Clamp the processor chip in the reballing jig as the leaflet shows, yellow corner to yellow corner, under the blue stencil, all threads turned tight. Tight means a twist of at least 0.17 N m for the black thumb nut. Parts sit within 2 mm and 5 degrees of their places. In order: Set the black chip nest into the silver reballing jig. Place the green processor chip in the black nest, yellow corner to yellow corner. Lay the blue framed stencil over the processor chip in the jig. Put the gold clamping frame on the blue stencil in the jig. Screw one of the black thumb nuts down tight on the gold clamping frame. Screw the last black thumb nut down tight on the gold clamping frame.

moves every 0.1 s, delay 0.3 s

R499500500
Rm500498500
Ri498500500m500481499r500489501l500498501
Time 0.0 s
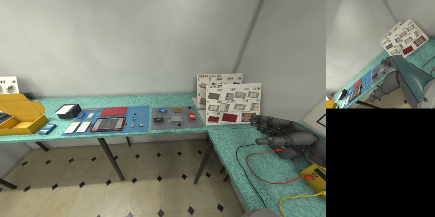C536 R575560314414523546548507587096t515488623i521606624m504606625r487607622l472604602e592623235

Ri496500500m500456485r500458494l502476507
Ri495500500m502446462r502437467l506446496
Rm502460457r503451448l507440468
Ri498500500m502484470l505463455
Rl501490466
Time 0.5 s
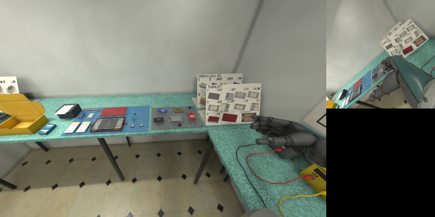C536 R576560314414523546548507587085t515488623i518605624m504571617r487575620l473588608e592623235

Rm500499494l500500486
Rm500500496r500500498l500502495
R498497500m500500497r500501496l500501497
R498490500e501490501
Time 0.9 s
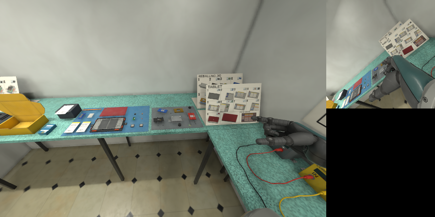C536 R576560314414523546548507587072t515488623i515605624m506544578r490540571l478538564e592623235

R498481500e501482500
R498475500e502476501
R499474500e503476502
R499477500e501477501
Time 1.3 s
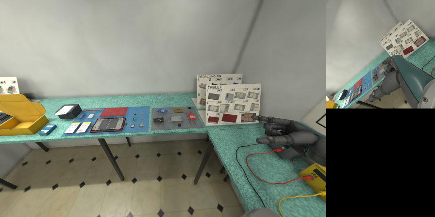C536 R575559314414523546548507587072t515488623i515606624m506544575r490541567l478539560e592624235

R499483500e496482499
R498491500e493489498
hold
hold
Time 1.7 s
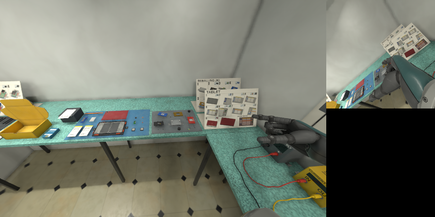C536 R575558314414523546548507587072t515488623i515606624m506544575r490541567l478539560e594623236

hold
hold
hold
R498499500
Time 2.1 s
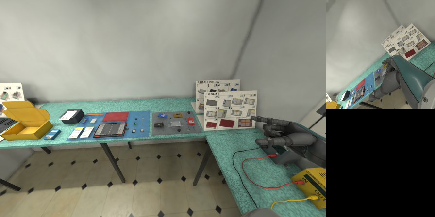C536 R575560314414523546548507587072t515488623i515606624m506544575r490541567l478539560e592623235

R496498501500498502500
R492497502500496505500
R488496504500494508500e500500502
R483494504500492510500e500500502
R480492504500490513500e500501504
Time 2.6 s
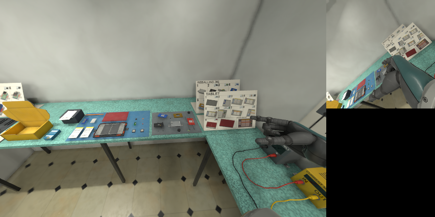C536 R575559314413521544547508588072t515488623i515606624m506544575r490541567l478539560e592623236

R478489505499489516500e500501506
R476488505498487520500e500501507
R474486504496484523500e500502507
R475484504495482526500e500502508
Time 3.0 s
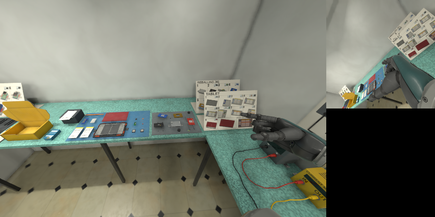C536 R567556315406506533533515593072t515488623i515606624m506544575r490541567l478539560e592623237

R476482504492481528500e500501509
R478481504489479531500e499502510
R480481505487478533500e498503511
R484481508483477535500e498503511
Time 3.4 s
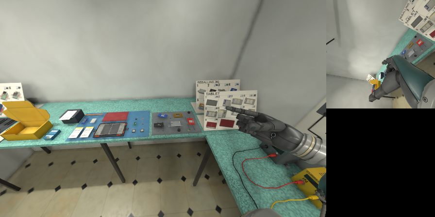C536 R557548316404473510502527596072t515488623i515606624m506544575r490541567l478539560e592624240

R488483513479475536500e499502511
R491487518476473537500e499501511
R492492524472472537500e498502512
R492499530468471537500e497502512
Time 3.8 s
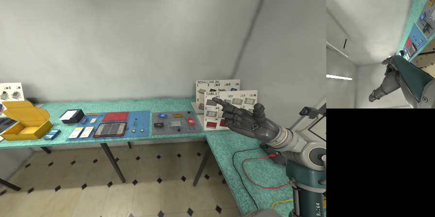C536 R551539319429430492455537581072t515488623i515606624m506544575r490541567l478539560e592625244

R490507537464470536500e498502511
R486518543460469535500e498502511
R479529546457468534500e498502511
R470540546454468533500e498501510
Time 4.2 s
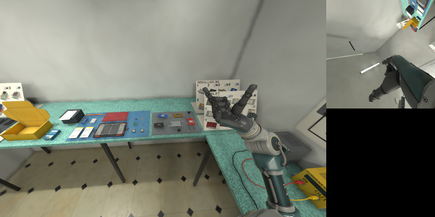C536 R549535331477403510411525537072t515488623i515606624m506544575r490541567l478539560e591626249

R461552544451468531500e499500510
R452564540448468529500e500499511
R444576534444468527500e502498513
R442583525441471524500e504495515
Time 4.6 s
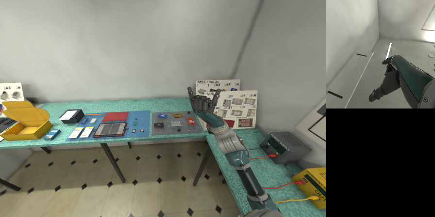C536 R540550353505425566402482488072t515488623i515606624m506544575r490541567l478539560e590627254

R448583516441475519500
R458577508444480514500
R470569503448485509500
R480560498452488506500e512485522
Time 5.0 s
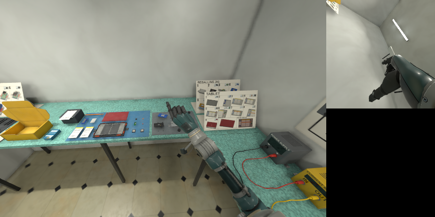C536 R517586368484497599427433486072t515488623i515606624m506544575r490541567l478539560e589627260

R489551493455490503500e512484521
R494542488458491501500e512483521
R498533484461492500500e513482520
R501526481464493500500e512481518
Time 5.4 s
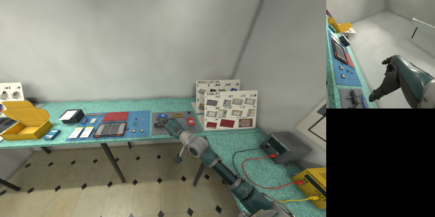C536 R504618369461560570436428527072t515488623i515606624m506544575r490541567l478539560e592622268

R504518480466494500500e511482517
R506512478468494499500
R507507478471494499500
R507502478474494500500
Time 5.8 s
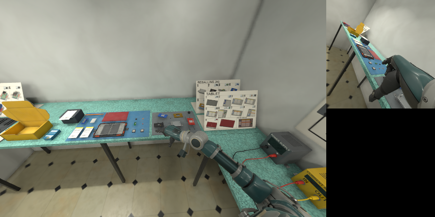C536 R504633360455586523433450555072t515488623i515606624m506544575r490541567l478539560e597616276

R507498479476494500500
R507495480479494499500e506486510
R507493483481495499500e506486509
R507492485484496500500e505489506
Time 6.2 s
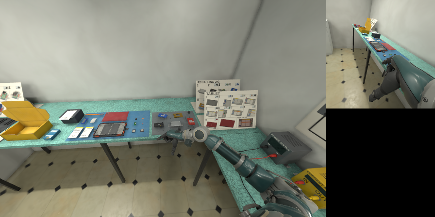C536 R507635350455587482428476565072t515488623i515606624m506544575r490541567l478539560e600609282

R506492487487497500500e503492504
R505493489489497500500e503494503
R504494492492497500500
R503496494495498500500
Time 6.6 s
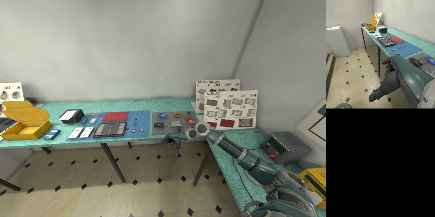C536 R510632342457580457423493564072t515488623i515606624m506544575r490541567l478539560e602604285

hold
R500499498499500500500
hold
hold
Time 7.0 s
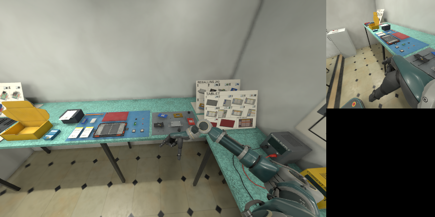C536 R512630339458574448422500562072t515488623i515606624m506544575r490541567l478539560e603602287

hold
hold
R499499498
R498499497
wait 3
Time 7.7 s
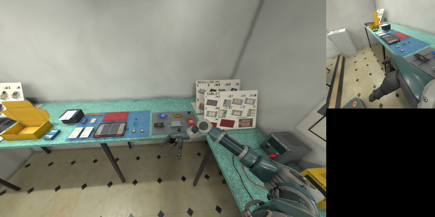C536 R512630339458574447422500562072t515488623i515606624m506544575r490541567l478539560e603602287

B502501499
B508502497
B516503493
B525505490
B532506487
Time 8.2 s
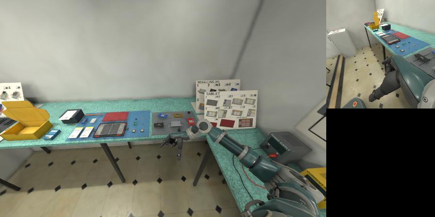C536 R512629339458574448422500562072t515488623i515606624m506544575r490541567l478539560e603602287

B538508484
B543508482
B548509480
B552510478
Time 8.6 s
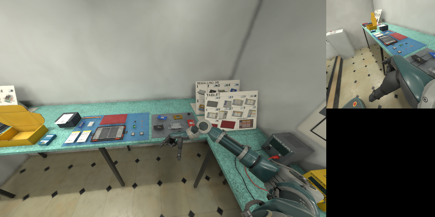C536 R512629339458574448422500562072t515488623i515606624m506544575r490541567l478539560e603602287

B554511477
B556511476
B557511476
B558511476
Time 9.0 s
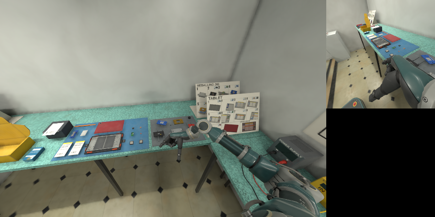C536 R512629339458574448422500562072t515488623i515606624m506544575r490541567l478539560e603602287

B556511476
B554510477
B550509479
B546509481
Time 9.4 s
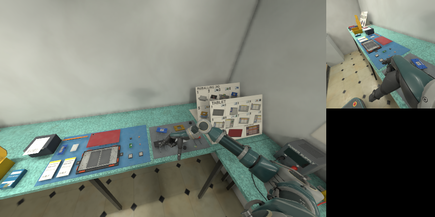C536 R512630339458574447422500562072t515488623i515606624m506544575r490541567l478539560e603602287

B540508483
B535507485
B528506488
B521505491
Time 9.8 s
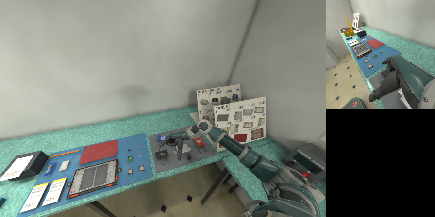C537 R512630338458574447422500562072t515488623i515606624m506544575r490541567l478539560e603602286

B513503494
hold
hold
R500499498
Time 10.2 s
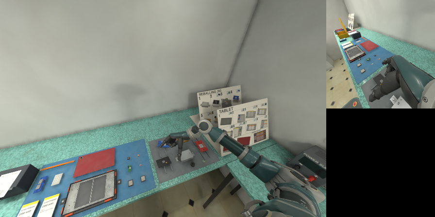C537 R512630338458574447422500562072t515488623i515606624m506544575r490541567l478539560e604602286

hold
hold
R498501500502494499500t500502501i500498501
R498501499504487498500t500507502i500493502
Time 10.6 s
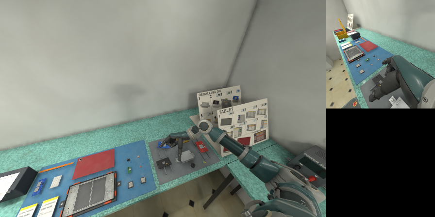C536 R512629338458574448422500562072t515488623i515606624m506544575r490541567l478539560e603602286

R496502499506479498500t500512501i500488501
R495503500507474498500t500513500i500489500
R494503500508471498500t500509500i500492499
R495503499509471499500i499498499
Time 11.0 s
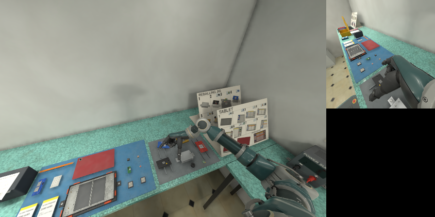C536 R512630339464576446416499555067t515490624i515602625m506544575r490541567l478539560e601603289

R495503498509471500500i499496500
R495503498509471501500t500502498i500497500
R495503498509471502500t500503500i501489500m500500499r500500499l501500499
R495503498509471502500t500499500i500499500
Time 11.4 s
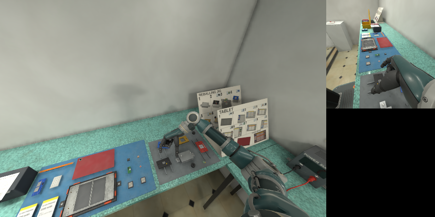C536 R511632338488583445402497517047t515504626i515590625m506544575r490541567l478539560e590606300

R495503498508471503500t500501500i500502500e480494519
R495504498508470504500e487484520
R496504498507471505500m500500501e492478521
R497504498506471506500e491481518
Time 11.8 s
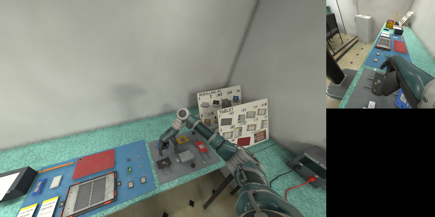C536 R510634338508589456403496474042t515506625i515582625m506544574r490541566l479539559e580607308

R498505497505471507500e490483516
R497506497505471508500e490481516
R497506498504471508500e490479516
R497506498503471508500e489480515
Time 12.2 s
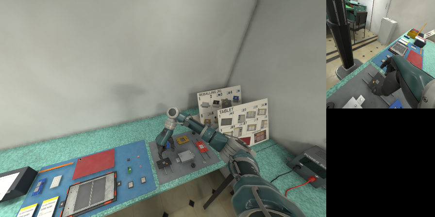C537 R509636339517594471424494436043t515507625i515586625m506544574r490541566l479539559e575599316

R497507498502471508500e488482513
R498508498501471509500e487484512
R498509498500471509500e487486510
R498510499499471508500e485486510
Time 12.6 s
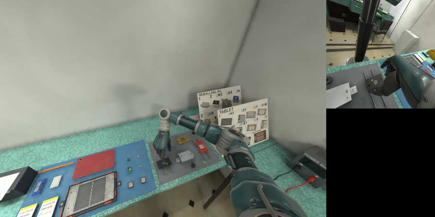C537 R508639339516597484459492409043t515507625i515586625m506544575r490541566l479539559e570591323

R498513499498471508500e483485510
R498514499498473508500e484487509
R499514499498480506500e487492506
R500512499499487504500e491498503
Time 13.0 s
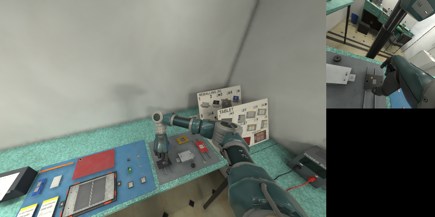C536 R507643339509599490502490401043t515507625i515586625m506544575r490541566l479539559e565585327

R500507499
R499502499500498500500
hold
hold
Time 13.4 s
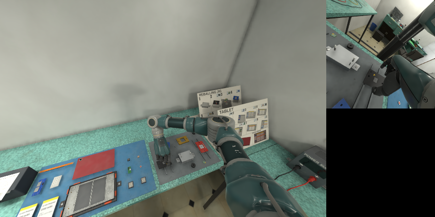C537 R506649339503599489533489406043t515507625i515586625m506544575r490541566l479539559e560581330

R499508499
R499515499501501500500
R499514499
R499508499
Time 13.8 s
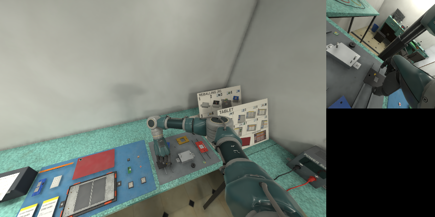C537 R506650339503599489535489407043t515507625i515586625m506544575r490541566l479539559e559581330

hold
R500501498
hold
hold
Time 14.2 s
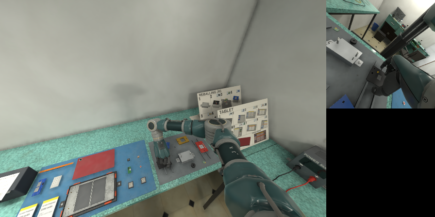C537 R506655339503599490534489406043t515507625i515586625m506544575r490541566l479539559e558584329

hold
R500500499
R500502498
R500503498
R500504498
R500499499
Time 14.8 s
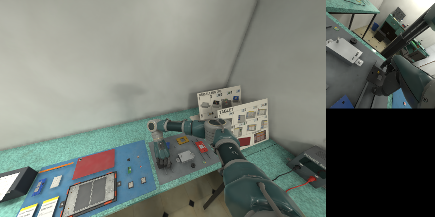C537 R506656339503599490534490406043t515507625i515586625m506544575r490541566l479539559e558584329

hold
hold
R499500498
hold
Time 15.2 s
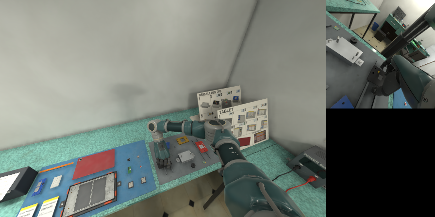C536 R506656339503599490534490406043t515507625i515586625m506544575r490541566l479539559e558585329

hold
Ri500498500
Rt500506500i500493500
Rt500511500i500488500
Rt500511500i500488500
Rt500510500i500488500
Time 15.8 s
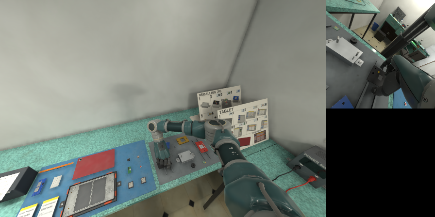C537 R506656339503599490534490406043t515506625i515586625m506544575r490541566l479539559e558585329

Rt500499500i500498500
Rt500504499i501493499m500500498r500500499l500500499
Rt500505499i501492498m500500497r500500497l500500498
Rt500511499i501487498m500500497l500500497
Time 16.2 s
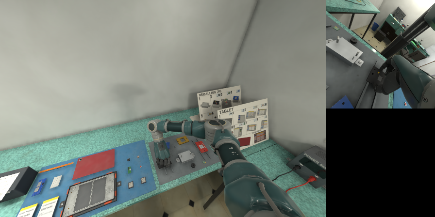C536 R506656339503599490534490406029t515516625i515576626m506544575r490541566l479539559e558585329

Rt501510499i501487498m500500497r500500497
Rt501511499i501487498m500500497r500500497l500501498
Rt501513498i502485497m500500497l500501498
R500498499t501514498i502484497m500500497r500501498
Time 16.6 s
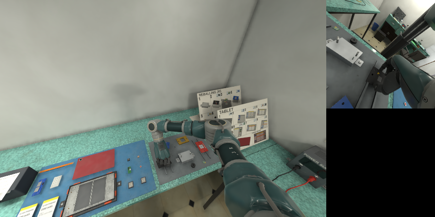C536 R506656339503599490534490406025t515518624i515573625m506544572r490540563l479539557e558584329

R500495499t501515497i502483496
R501489500t501517497i502483496m500500498r499501498l500500499
R503483500t501518496i502482495
R507481501500509500500t502520495i502481495l500501499
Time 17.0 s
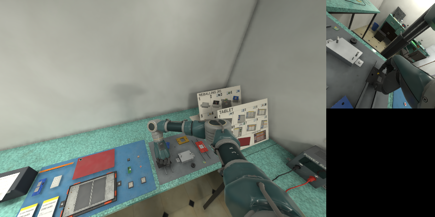C536 R506656339503599490534490406024t515518625i515572625m506544568r490541560l479540555e558584329

R511481502501521501500
R513485502502529500500t503523495i502480495m500501499r500501499l501500499
R514488501503531500500t503524494m500501498e535492489
R512491501503532500500t504525494i503478494r500501498l500500499e535491487
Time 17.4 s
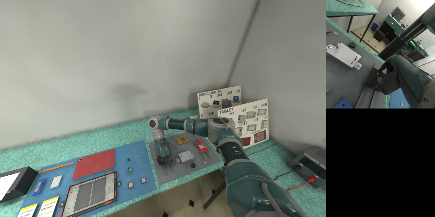C537 R508650339503599490529490405024t514518625i515571625m506544566r490541559l478541554e562582329

R512493502502532500500t503526493i503477493l500501499
R512495502502532499500t503527493m500500499l500501499
R512495501502532499500
R512495501502532499500
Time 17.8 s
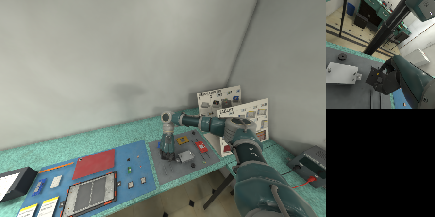C537 R513645341498600494486494401025t514518624i515570625m506545564r490542558l478541553e576578324

R511496501502532499500
R511497501502532498500
R511497502502532498500e527487478
R511497502501532498500e525486478
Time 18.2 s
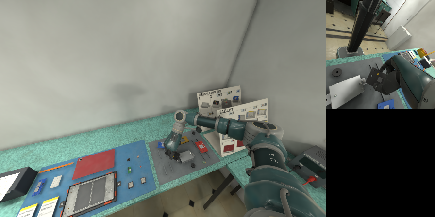C537 R519643343498600497442497419025t514518625i514570625m506545564r490543557l478542552e590576316

R511497502501533498500e523488477
R511499502501532498500e520489478
R511499502501532497500
R510499502500532497500
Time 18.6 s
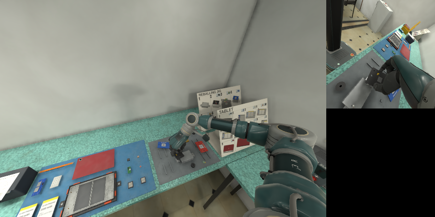C536 R524642344500600500411500455025t514518625i514570625m506545564r490543557l478542552e602571307

R510499502500532497500
R510500502500532497500
R510500502500533498500
R510500502499533498500
